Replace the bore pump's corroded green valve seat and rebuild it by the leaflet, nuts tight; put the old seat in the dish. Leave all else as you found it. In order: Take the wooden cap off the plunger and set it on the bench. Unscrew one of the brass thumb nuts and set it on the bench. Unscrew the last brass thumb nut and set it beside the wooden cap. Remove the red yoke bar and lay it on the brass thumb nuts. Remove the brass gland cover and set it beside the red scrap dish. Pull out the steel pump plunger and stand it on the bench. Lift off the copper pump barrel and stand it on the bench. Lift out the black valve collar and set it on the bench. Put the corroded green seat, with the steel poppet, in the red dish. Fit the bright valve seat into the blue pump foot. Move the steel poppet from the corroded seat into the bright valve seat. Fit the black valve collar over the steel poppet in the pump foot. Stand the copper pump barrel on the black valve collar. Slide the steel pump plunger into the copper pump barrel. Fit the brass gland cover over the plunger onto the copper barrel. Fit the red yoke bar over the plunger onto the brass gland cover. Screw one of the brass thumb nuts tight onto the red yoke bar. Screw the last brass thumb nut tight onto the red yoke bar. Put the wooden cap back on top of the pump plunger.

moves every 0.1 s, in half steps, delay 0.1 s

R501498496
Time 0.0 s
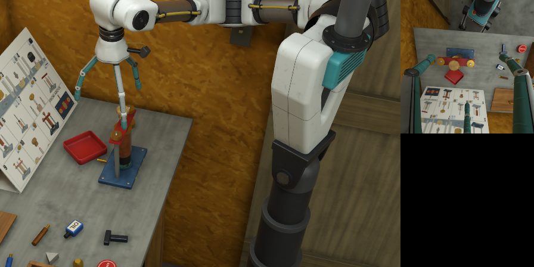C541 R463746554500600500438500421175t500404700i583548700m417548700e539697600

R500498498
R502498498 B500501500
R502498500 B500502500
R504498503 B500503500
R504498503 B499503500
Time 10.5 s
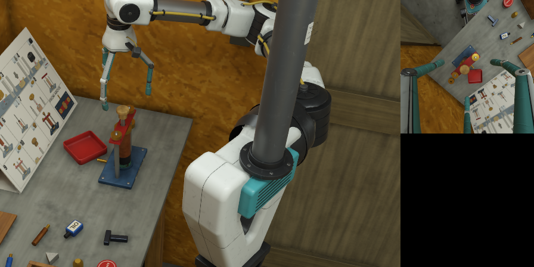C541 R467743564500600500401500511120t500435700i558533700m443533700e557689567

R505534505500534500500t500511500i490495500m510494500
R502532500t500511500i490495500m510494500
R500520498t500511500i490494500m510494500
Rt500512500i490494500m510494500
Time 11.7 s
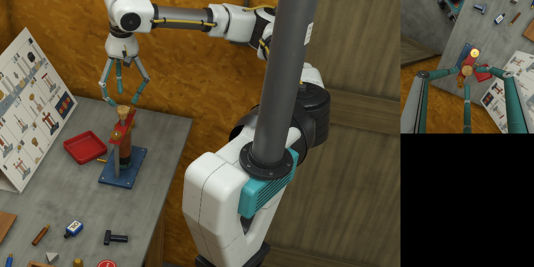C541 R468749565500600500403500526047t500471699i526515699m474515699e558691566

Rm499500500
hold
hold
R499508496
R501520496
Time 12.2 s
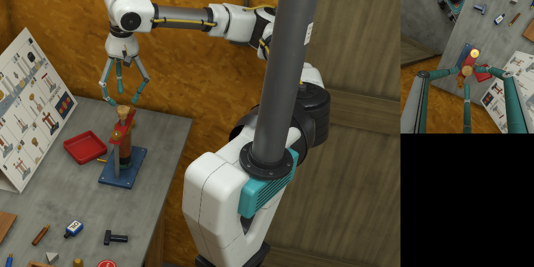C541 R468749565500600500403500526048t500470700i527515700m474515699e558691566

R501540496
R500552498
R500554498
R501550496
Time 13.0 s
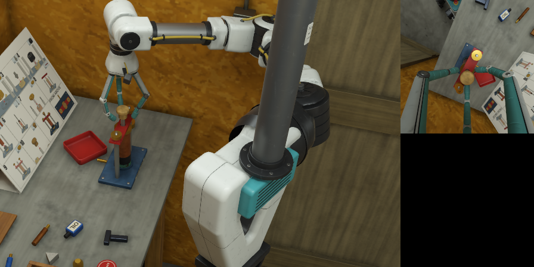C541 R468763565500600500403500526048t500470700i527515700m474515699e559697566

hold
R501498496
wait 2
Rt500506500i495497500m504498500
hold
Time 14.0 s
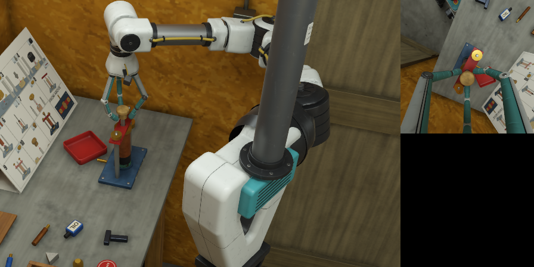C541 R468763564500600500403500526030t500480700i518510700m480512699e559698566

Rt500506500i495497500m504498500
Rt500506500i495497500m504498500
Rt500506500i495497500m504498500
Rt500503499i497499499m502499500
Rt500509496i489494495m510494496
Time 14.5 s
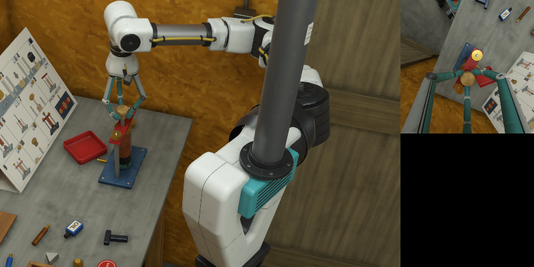C541 R468763564500600500403500526021t500486701i514508701m483510700e559698566

Rt500516493i480489491m519488492
Rt500520492i475485488m525485489
Ri475486489m525486490
Rm525487490
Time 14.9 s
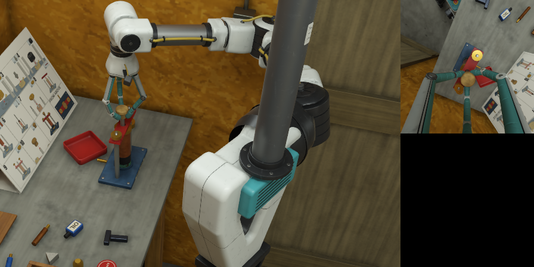C541 R468763564500600500403500526017t500488699i513507699m484509699e559698566

Rt500518493i476487489
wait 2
R498482498
R498470498
R499456496
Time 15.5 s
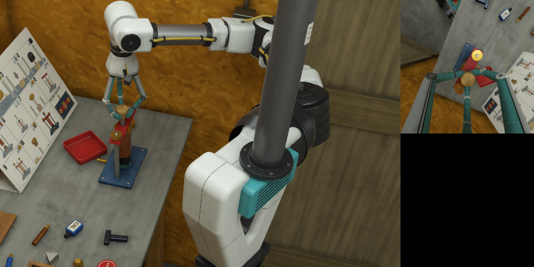C541 R468762565500600500403500526017t500488699i513506699m484509699e559697566

R499450496i475489489
R501446496
R501446496
R501446496
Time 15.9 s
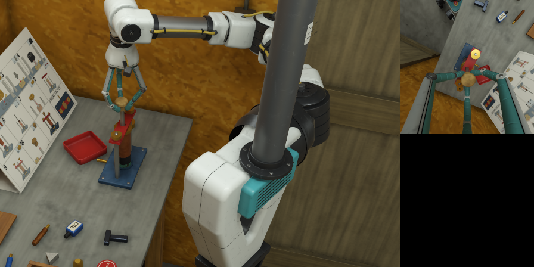C541 R467754564499600500403500526017t500488698i513507699m484509699e559694566

R501446496e495472503
R501448496
R500448498t500513495i478490491m521489491
R503446496t500511497i480491493m519490493
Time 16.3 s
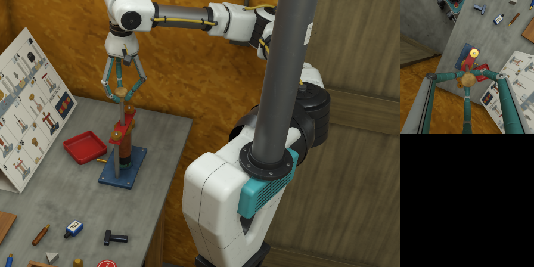C541 R468746564500600500403500526017t500489698i513507699m484510699e558690567

R504442499t500513496i478490491m523488491
R521450507t500515495i476489490m525486489
R539456520t500516494i474488489m526486488
R569470537500498500500t500510497i481493493m519490492
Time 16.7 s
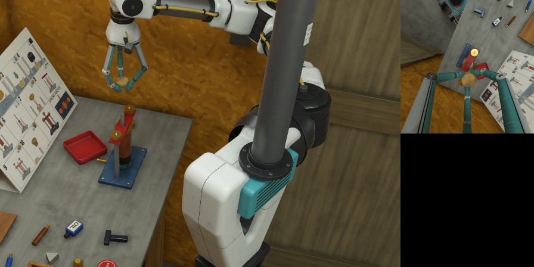C541 R471737567500600500403500525017t500489698i513507699m484510699e560687567

R592484548500496500500m518491493
R595506551m519490493
R588528546500496498500m520490492
R575560540500496498500
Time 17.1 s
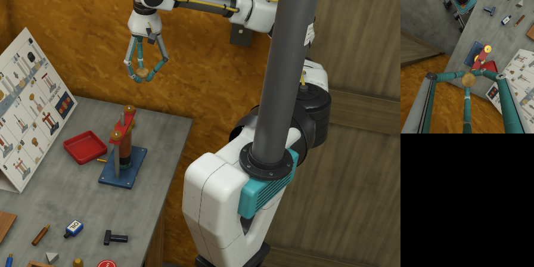C541 R485738574499600500403500524018t500488699i513508699m484510699e574687566

R566590534
R553614526e569526486
R543628521502498500500
R532634513
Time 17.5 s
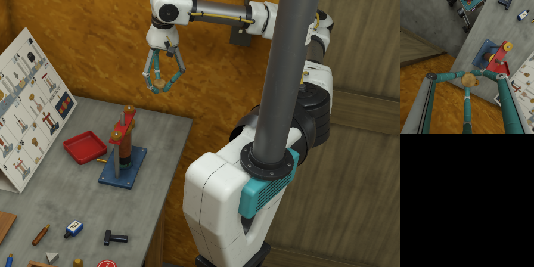C541 R494755579500600500403500522018t500488699i513508699m484510699e584691564

R523638508
R516640504
R510642502
R504642499
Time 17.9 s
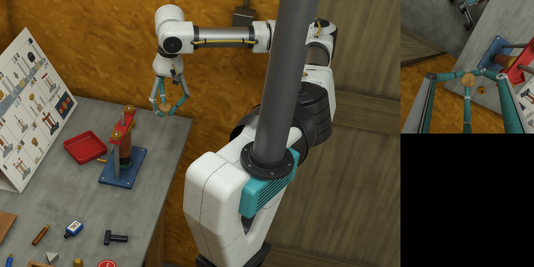C541 R497778581500600500402500522018t500488699i513508699m484510699e587698563

R503640496t500511497i478492492m523489491e487544494
R500632498t500513495i476490490m525488489
R502620498t500515495i474489489m528486488
R501594496
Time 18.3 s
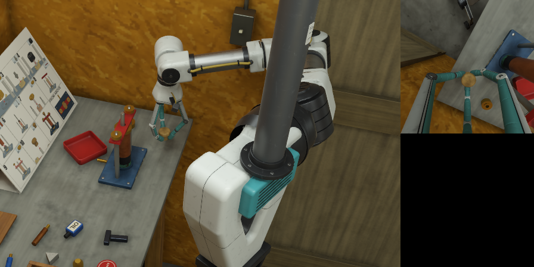C541 R497801581501600500402501522017t500489698i513508699m484510699e584705562

R501568496i473489489m526487489
R501542496t500508498i480493493m519491493
R500526498
R500512498m521490492
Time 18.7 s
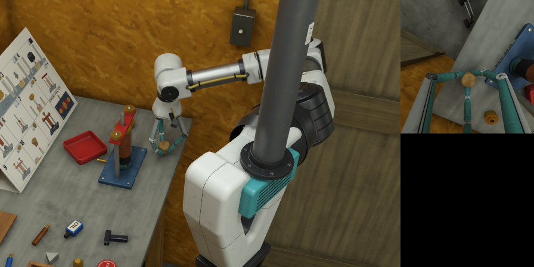C541 R498811581500600500402500522018t500488699i513508699m484510699e583709561

hold
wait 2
Rt500507498i485495495m516493494
Rt500502499i495498498m506498498
Rt500499500i501500500m499500500
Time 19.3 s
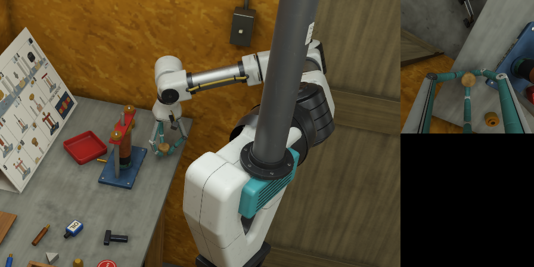C541 R497811581500600500402500522019t500488699i513508699m483511699e583709561

Rt500499500i501501500m499500500
Rt500498500i501501500m499501500
Rt500498500i501501500m498501500
Rt500493500i504503500m495503500
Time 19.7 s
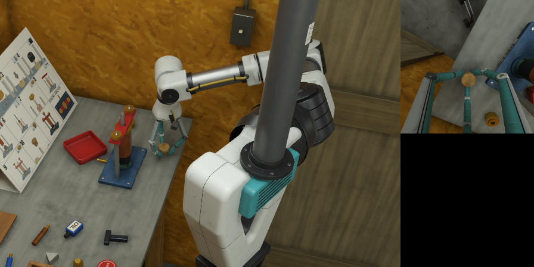C541 R497811581500600500402500522023t500485699i515509700m481512699e583709561

Rt500487500i509505500m491505500
Rt500487500i510505500m491505500
Rt500491500m495502500
Rm500499500
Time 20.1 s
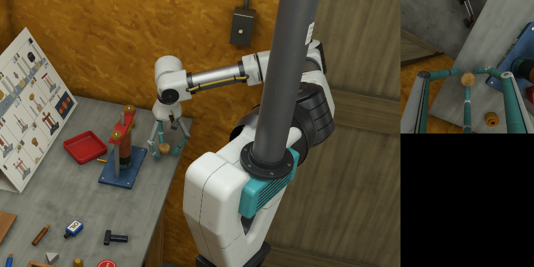C541 R497811581500600500402500522048t500471699i525515700m472517699e583709561

hold
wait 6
R501494496
R501484496
R500468498
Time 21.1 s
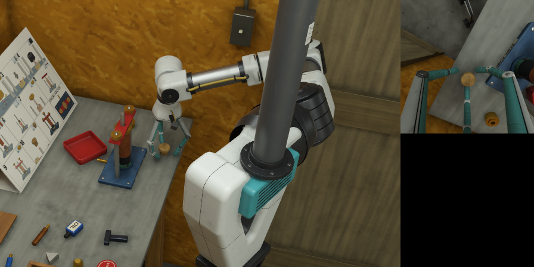C541 R498811581500600500402500522048t500469699i526515700m473515699e583709561

R500444498
R498418498
R499392496500502500500
R495372491498506500500e515452508
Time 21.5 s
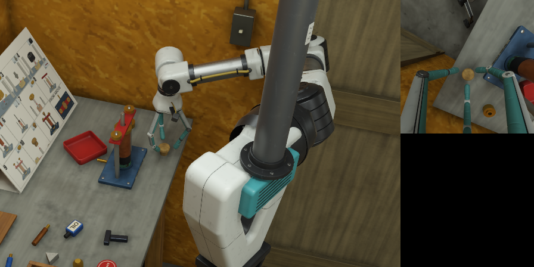C541 R497800581500600500402500522048t500469699i526515700m473515699e585705562

R492360489500516500500e509450509
R485356481498528500500
R478356474500544500500
R469360467498560498500
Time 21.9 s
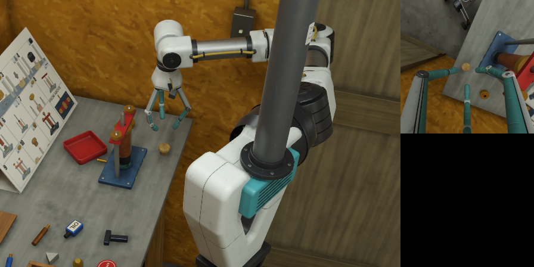C541 R495777579499600500406499535048t500469699i526515700m473515699e586697563

R458370457498578498500
R449382448498594498500
R442408441500608500500e442480511
R439432438500616500500
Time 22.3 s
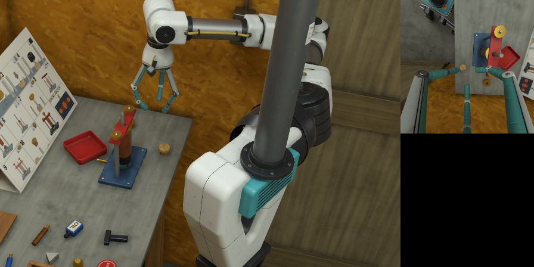C541 R488758572500600500434500575048t500469699i526515700m473515699e579694565

R437460436500622500500
R435482435500622500500
R435502435500624500500
R435518435500624500500
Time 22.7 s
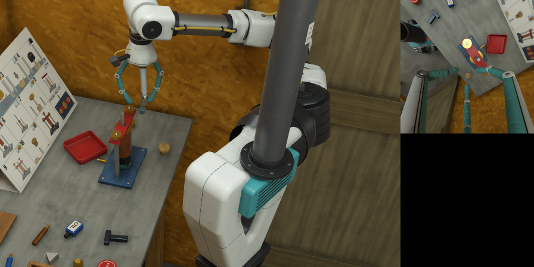C541 R477753562500600500497500600048t500469699i526515700m473515699e567694566

R437536436500622500500e438528495
R441550438500616500500e443534491
R453564450500594502500e457538489
R465570462500568502500e473538490
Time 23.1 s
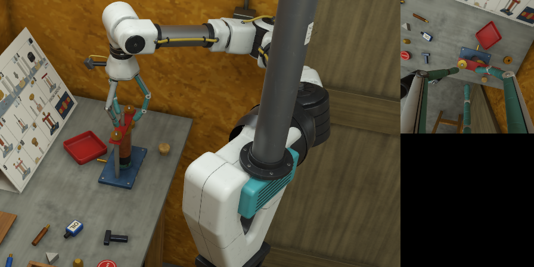C541 R467761553501600500558500582048t500469699i526515700m473515699e557700565

R481560477500540502500
R492544489
R499526494
hold
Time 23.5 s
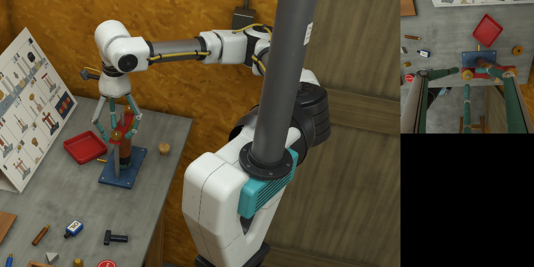C541 R464769550500600500571500570048t500469699i526515700m473515699e555704564

hold
hold
hold
Rt500504500i495497500m504498500
hold
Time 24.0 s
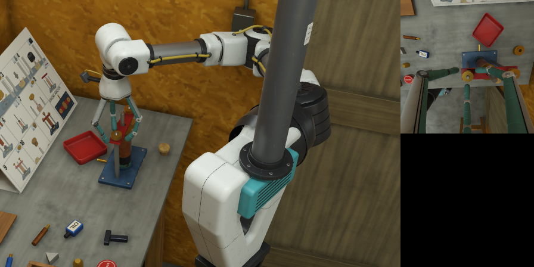C541 R464770550500600500571500570046t500470699i525514700m474515699e555704564

Rt500504500i495497500m504498500
Rt500504500i495497500m504498500
Rt500504500i495497500m504498500
Rt500504500i495497500m504498500
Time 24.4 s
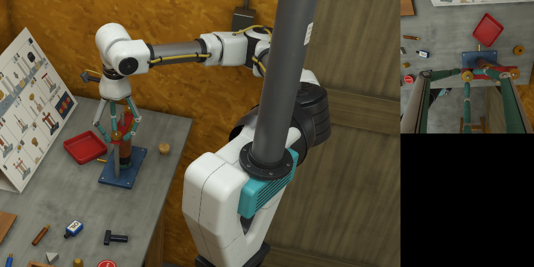C541 R464770550500600500571501570032t500477699i518511700m480512699e555704564

Rt500504500i500500499m504498500
Rt500504500i500500499m504498500
Rt500504500m504498500
Rt500500501m499500500
Rt500509497i487492496m512493496
